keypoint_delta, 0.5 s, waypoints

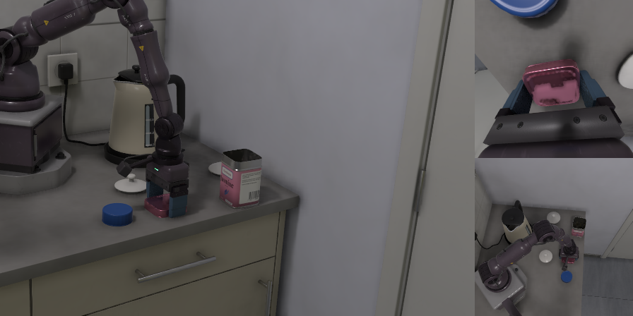R -108 730 1606, 0 100 0, -60 0 80, 81. Camera 744, 2 36 93, 100 -7 0

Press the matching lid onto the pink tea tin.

R514444506493501507507501492
